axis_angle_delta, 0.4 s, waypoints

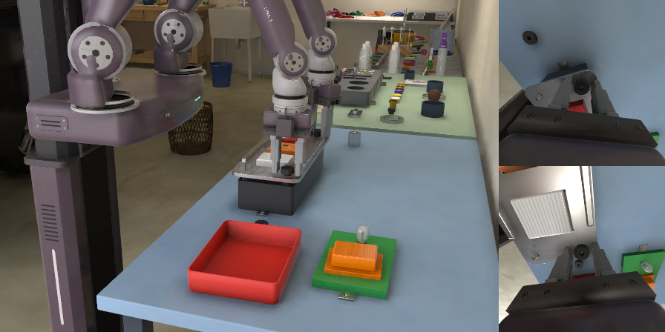R 399 -62 103, -1 0 -100, 100 -1 -1, 38. L 413 242 102, -1 0 -100, 86 -51 -1, 38. Base. Camera 621 -1135 491, -26 91 -33, 96 27 0

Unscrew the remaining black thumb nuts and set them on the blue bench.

right position: 0.0 0.0 0.0; rotation: 0.00 0.00 -1.00 16.7; gripper: 0.1
left position: 0.0 0.1 0.0; rotation: -0.02 0.00 -1.00 16.9; gripper: 0.3
base: 0.0 0.0 0.0
